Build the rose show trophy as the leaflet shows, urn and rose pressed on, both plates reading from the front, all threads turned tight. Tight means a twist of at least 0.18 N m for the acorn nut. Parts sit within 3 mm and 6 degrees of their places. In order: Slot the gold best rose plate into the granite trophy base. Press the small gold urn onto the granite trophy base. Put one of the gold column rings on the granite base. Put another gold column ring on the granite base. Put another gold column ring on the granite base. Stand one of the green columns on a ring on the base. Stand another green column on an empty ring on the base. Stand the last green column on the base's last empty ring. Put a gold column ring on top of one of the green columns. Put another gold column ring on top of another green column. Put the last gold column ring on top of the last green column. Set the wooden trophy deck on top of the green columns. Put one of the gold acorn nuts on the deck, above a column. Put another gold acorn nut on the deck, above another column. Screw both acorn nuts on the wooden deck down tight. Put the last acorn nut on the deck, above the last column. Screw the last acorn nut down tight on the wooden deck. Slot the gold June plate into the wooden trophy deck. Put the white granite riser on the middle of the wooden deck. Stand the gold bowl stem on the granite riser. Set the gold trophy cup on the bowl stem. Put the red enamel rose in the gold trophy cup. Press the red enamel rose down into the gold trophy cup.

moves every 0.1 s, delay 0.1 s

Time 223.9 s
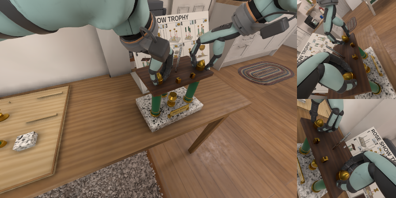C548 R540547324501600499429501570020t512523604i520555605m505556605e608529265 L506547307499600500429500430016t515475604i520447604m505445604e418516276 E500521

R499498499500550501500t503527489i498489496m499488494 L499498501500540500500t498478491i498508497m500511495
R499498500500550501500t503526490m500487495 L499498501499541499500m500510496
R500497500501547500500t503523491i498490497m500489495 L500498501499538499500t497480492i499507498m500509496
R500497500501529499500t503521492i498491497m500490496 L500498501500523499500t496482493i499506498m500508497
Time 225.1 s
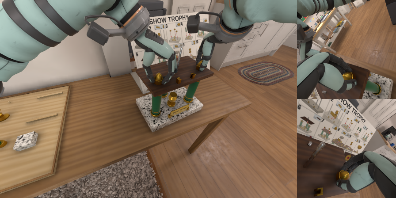C548 R540547325500600500523500597018t512524604i520555605m505554605e600515266 L506547307500600500400500505016t515475604i519447604m505445604e422530282 E500521

R500498500499493500500t501505499i499498499m500498499 L501498501500494500500t498495498i500502499m500503499
R500498500499484500500t500499500i500501500m500501500 L501498502500486500500t500501500i500499500m500499500
R500498500500471500500 L501498502500475501500
R500498499500458500500t499499500i500502500m500502500 L500498501500465501500t500501500i499498500m500498500
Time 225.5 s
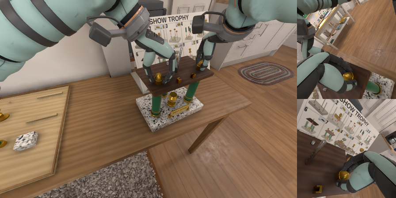C548 R540547325500600499512501599020t513522604i520555605m505555605e602517265 L506547308500600500400500495019t515477604i520446604m505444605e421529281 E500521

R500499499500451500500 L500498499501460500500
R500499499500450500500 L501498498501459500500t500499500m500499500
R500498499500450500500 L500498498500459500500m500501500
R500498499499449501500 L500498498500459499500t501497499m500501500
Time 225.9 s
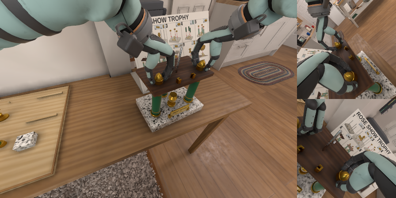C548 R539547324501600500446501584024t512521605i520557605m505557605e608527263 L506547308499600500419499441023t514480604i519444604m505443605e418518277 E500521

R500499499499449501500 L500498499500459500500t501497499
R499499500500451500500 L499498499500460500500
R499499500500467500500m500501500 L499498499501473500500t501497499
R499498499500487501500 L500498499501490500500t501496499
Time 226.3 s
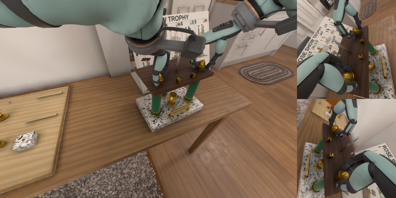C548 R540546325501600500403501523024t512521604i520557605m505557605e603533270 L506547308500600499469499405023t514479604i519444604m505444605e425504272 E500521

R499498498500498500500
hold
Rt501502500m501499500 Lt498501501i501498501m500500501
R499499499500507500500t501504500i500497500m501496500 L499498499500506500500t498502501i501502501m500503501
